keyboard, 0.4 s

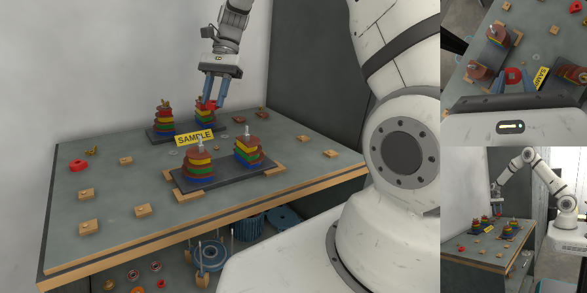R -22 213 667, -25 87 -43, -86 0 51, 34. Base. Camera 372, -1 46 89, 100 1 0

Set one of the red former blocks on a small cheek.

> a19 r6 s87 q35 x9
